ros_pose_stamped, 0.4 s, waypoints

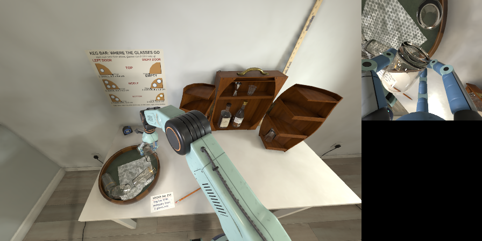R 508 372 124, -12 9 -99, 62 -77 -15, 43, tips 0 -63 145, 10 9 149, -9 10 149. Base. Head -3 43. Camera 53 206 784, 73 -4 -68, -5 -100 0
pose: {position: {x: 0.5082, y: 0.3722, z: 0.1241}, orientation: {x: -0.939, y: -0.334, z: 0.042, w: 0.065}}
gripper: {position: 0.0434}
thumb: {thumb_x: 0.0000, thumb_y: -0.0625, thumb_z: 0.1454}
index: {index_x: 0.0099, index_y: 0.0093, index_z: 0.1489}
middle: {middle_x: -0.0089, middle_y: 0.0095, middle_z: 0.1487}
base: {forward: 0.0000, left: 0.0000, turn_left: 0.000}
head: {pan: -0.050, tilt: 0.749}

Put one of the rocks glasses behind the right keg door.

pose: {position: {x: 0.5360, y: 0.2313, z: 0.1677}, orientation: {x: -0.969, y: -0.227, z: -0.077, w: 0.060}}
gripper: {position: 0.0284}
thumb: {thumb_x: 0.0000, thumb_y: -0.0398, thumb_z: 0.1446}
index: {index_x: 0.0027, index_y: -0.0062, index_z: 0.1420}
middle: {middle_x: -0.0021, middle_y: -0.0062, middle_z: 0.1419}
